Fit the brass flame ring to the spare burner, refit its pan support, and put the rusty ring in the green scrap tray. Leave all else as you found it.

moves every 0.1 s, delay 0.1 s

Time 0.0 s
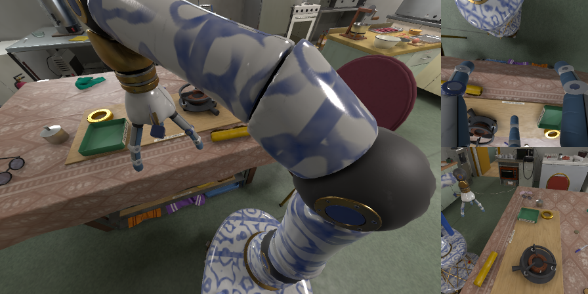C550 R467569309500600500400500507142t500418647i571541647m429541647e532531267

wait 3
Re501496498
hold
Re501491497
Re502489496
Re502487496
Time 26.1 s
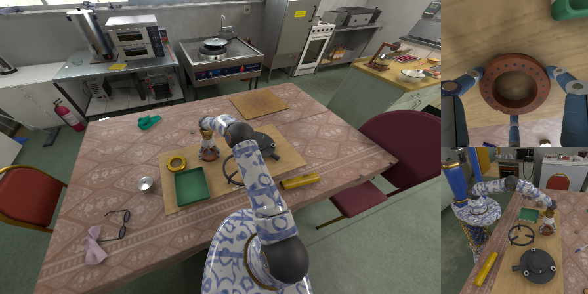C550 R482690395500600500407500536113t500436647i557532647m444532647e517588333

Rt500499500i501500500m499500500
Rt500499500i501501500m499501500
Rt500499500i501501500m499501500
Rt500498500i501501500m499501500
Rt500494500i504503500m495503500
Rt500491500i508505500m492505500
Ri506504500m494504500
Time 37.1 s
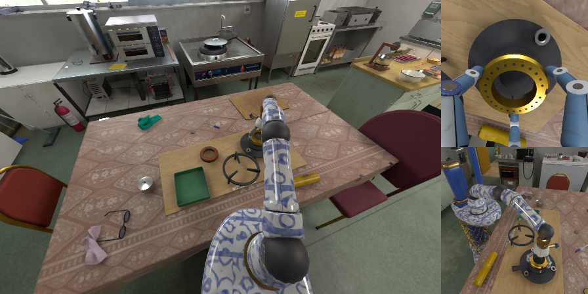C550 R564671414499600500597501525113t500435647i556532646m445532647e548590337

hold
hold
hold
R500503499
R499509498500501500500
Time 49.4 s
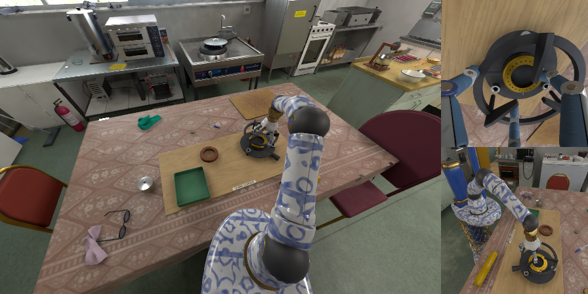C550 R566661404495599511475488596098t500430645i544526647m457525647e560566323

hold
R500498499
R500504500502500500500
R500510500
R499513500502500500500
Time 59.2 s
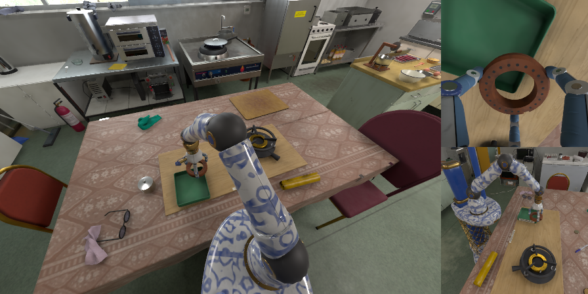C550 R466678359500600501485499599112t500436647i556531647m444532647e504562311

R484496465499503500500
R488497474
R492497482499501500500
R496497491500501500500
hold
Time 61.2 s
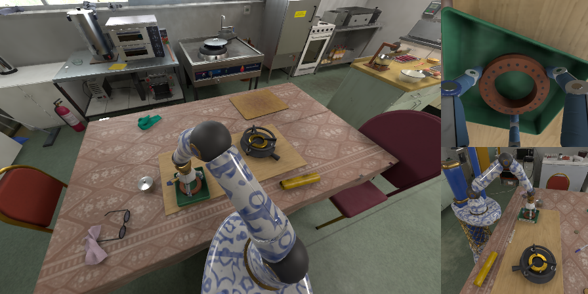C550 R459690340500600500490500600115t500434647i557532647m443533647e495563306

Rt500498500i501501500m498501500
Rt500494500i505503500m495503500
Rt500492500i508505500m493504500
Ri506504500m495503500
hold
hold
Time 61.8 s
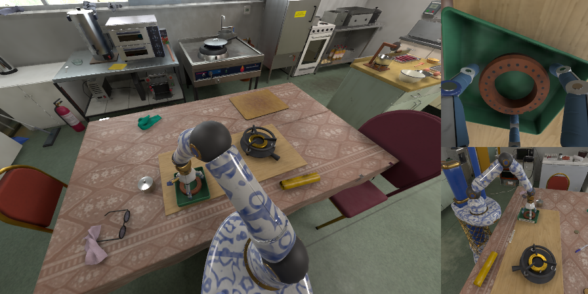C550 R459690340500600500490500600132t500426647i565537647m436537647e495563306

hold
hold
hold
R500491500
R500482500
R501471500
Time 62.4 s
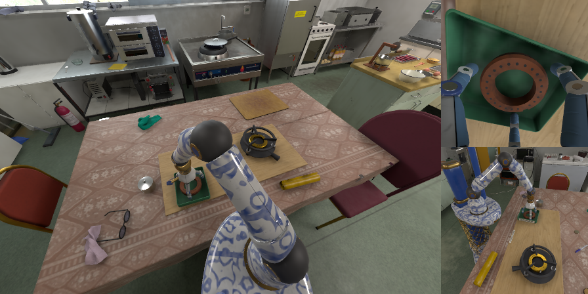C550 R459687340500600500490500600134t500425647i565537647m436537647e496562305

R501463499
R504456495
R508452491
R510455490
R509463491
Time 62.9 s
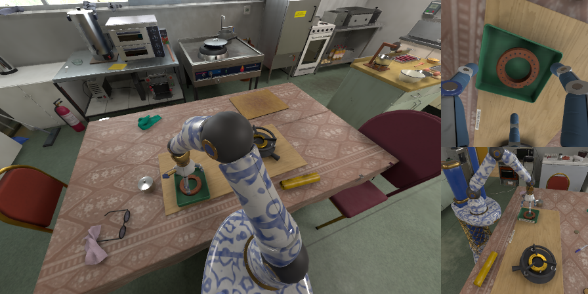C550 R462665337500600501490499599134t500425647i565537647m436537647e504550297

R507473493
R505481495
R503490497
hold
hold
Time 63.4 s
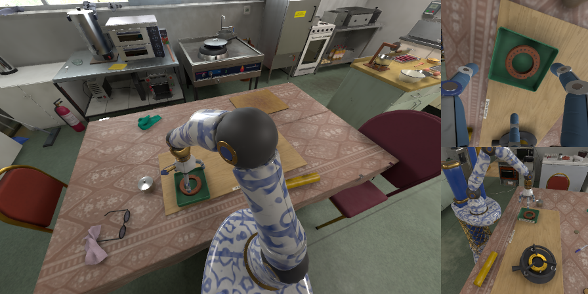C550 R464654334500600501490499599134t500425647i565537647m436537647e511543289

hold
hold
hold
hold
hold
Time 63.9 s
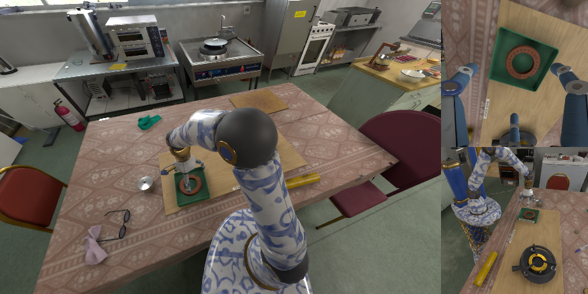C550 R464655334500600501490499599134t500425647i565537647m436537647e511543289

hold
hold
hold
hold
hold
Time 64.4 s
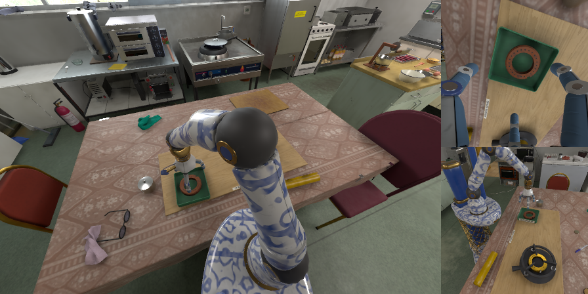C550 R464655334500600501490499599134t500425647i565537647m436537647e511543289

done
